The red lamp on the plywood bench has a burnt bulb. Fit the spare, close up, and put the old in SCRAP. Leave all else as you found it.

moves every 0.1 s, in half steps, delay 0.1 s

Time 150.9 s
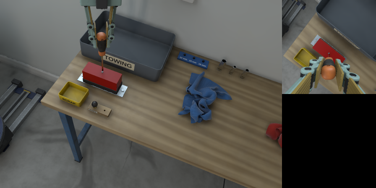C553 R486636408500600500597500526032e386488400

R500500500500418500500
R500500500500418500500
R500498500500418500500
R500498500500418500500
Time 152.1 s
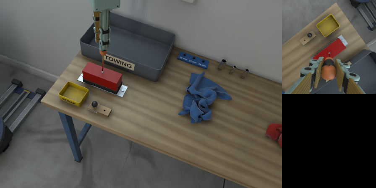C553 R486636408500600500452500588032e387488400

R501500502500418500500
R500500500500418500500
R500500500500418500500
R500500500500418500500
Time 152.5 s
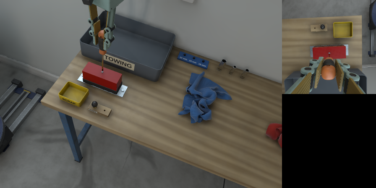C553 R486636408500600500411500545032e387488400

R498500501500418500500
R498500501500418500500
R500500500500420500500
R500506500500446500500
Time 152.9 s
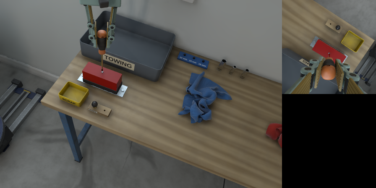C553 R486636408500600500401500486032e387488400

R500514500
R500512500500522500500
R500504500500558500500
R500504500500578500500
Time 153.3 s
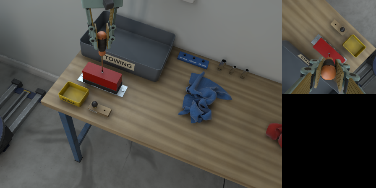C553 R486637408500600500402500481032e388489400

R500504500500584500500
R500504500500584500500
R500504500500586500500
R500504500500586500500
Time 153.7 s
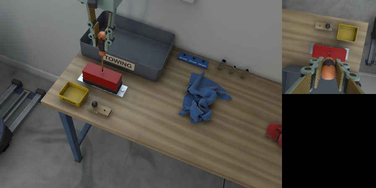C553 R486637408500600500408500540032e387489400

R500504500500584500500
R500504500500584500500
R500504500502584499500
R499504498502584499500
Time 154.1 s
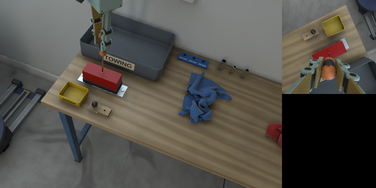C553 R486637408500600499448500585032e388489401

R500504500502584499500
R502504499500584500500
R503504501500584500500
R500504500500586500500
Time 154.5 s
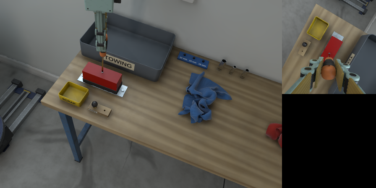C553 R486637408500600499505501600032e387489400

R499504498501584497500
R500504500501584497500
R500504500500584500500
R501504502500586500500
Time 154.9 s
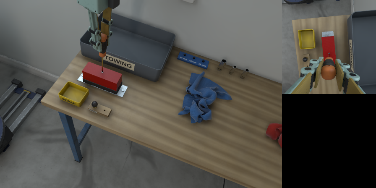C553 R486637408500600500561500579032e387488400

R500504500500586500500
R500504500501586497500
R500504500502586499500
R500504500500588500500
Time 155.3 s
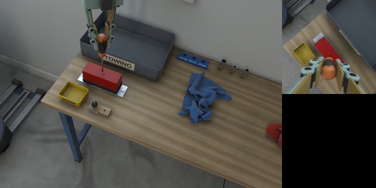C553 R486637408500600500592500538032e387489400

R500504500500588500500
R500504500500570500500
R500504500499538498500
R500504500500516500500
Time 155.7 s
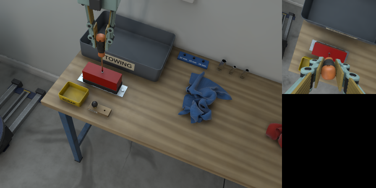C553 R486637408500600500598500482032e387489400

R502504499500508500500
hold
R500504500500502500500
R500504500499498498500
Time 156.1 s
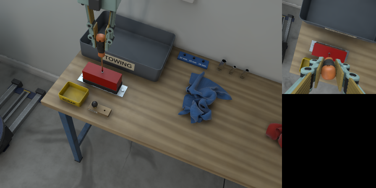C553 R486637408499600500598501480032e388489400

R500500500499496498500
R502494499500496500500
R504478496504498503500
R511460490507500505500
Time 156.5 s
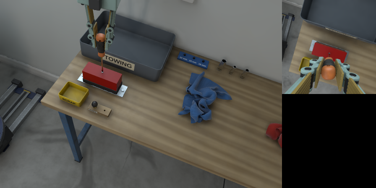C553 R486637408500600500598500483032e387488400

R527454473517502512500
R554464452530504520500
R572486439542506521500
R575508435547508517500
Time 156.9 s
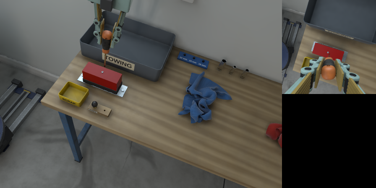C553 R493628401490599514597513482032e392493393

R569520436546508511500
R562530437546510506500
R555536436547510501500
R552542434552512496500
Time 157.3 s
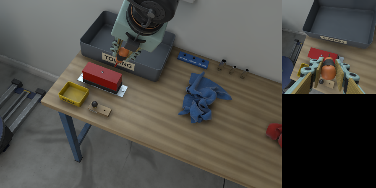C553 R507632389482588544595527483032e410517372

R548550431558516491500
R544562431563520486500
R536576433567524477500
R524590441569530468500
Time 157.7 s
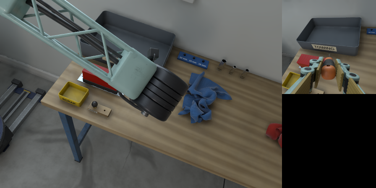C553 R517643375492565575595528485032e418541348

R511602454563536461500
R497612472554538460500
R487618487537534466500
R479618499522528473500
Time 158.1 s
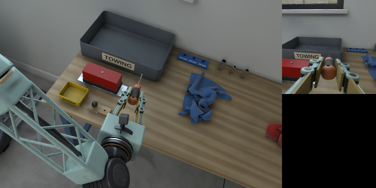C553 R519661367521530593596513474032e418560327

R475614504514520479500
R475610508510516484500
R479594506506512490500
R487566505504508494500
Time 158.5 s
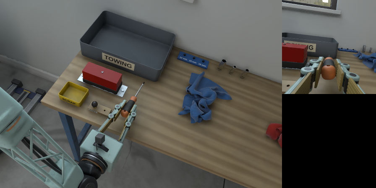C553 R514687368542510590591501458032e420578321

R496538500
R500520500
R500512500
hold
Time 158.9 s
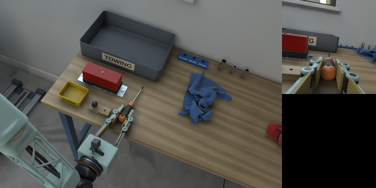C553 R513695368544508590590500456032e421587320

hold
R500502500499500503512
hold
R500500500500500500500
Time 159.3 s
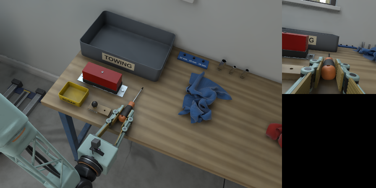C553 R513695368544509589590500456032e421587320

hold
R500496500
R500482500
R498464501
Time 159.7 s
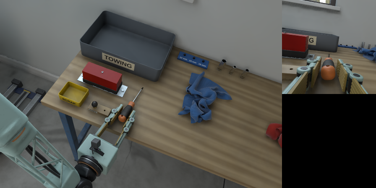C553 R513695368544509589590500456044e421587320

R494442501497498504500
R489430501491498509500
R475442504480496519500
R461464506471494531500
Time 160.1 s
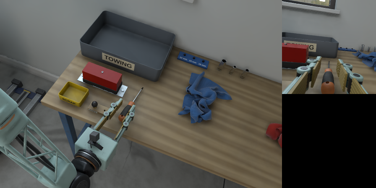C553 R511683368544514589590502456044e419574321

R453480508466494535500
R448484508460496536500
R446492509454498534500
R444494508452498533500
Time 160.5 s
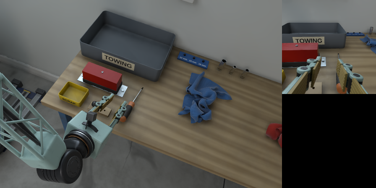C553 R501679370537543582588512454044e413547326

R442496509450500530500
R439494508446502525500
R440492510446504521500
R444492508447504515500
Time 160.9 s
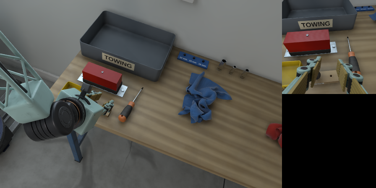C553 R490678371529570565585512449044e404521340

R454496506456504511500
R469496505468504507500
R483498502480502505500
hold
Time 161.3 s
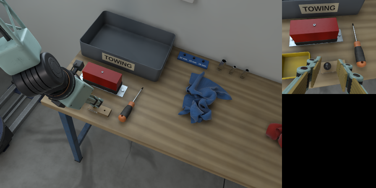C553 R480677372527588539582500443044e397504356

R498500501496498502500
hold
hold
R501524502
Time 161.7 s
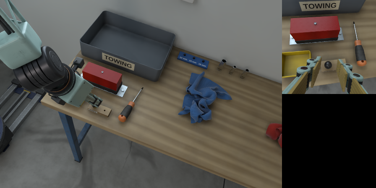C553 R480676372526589537582500443044e396502358

R502544504
R504550504
R504536503
R501528502
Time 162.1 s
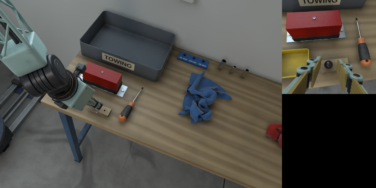C553 R480684373525589538583500444044e400507357

R501524502
R501514502
hold
hold
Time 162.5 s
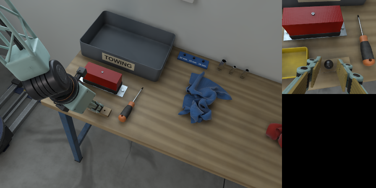C553 R481688373526589537582500443044e402510357

hold
R500500500500500500475
hold
hold
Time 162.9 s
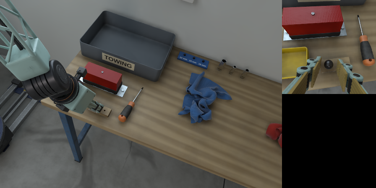C553 R480688373526589537582500443043e402510357

hold
hold
hold
R500496500
R500488500500500500494
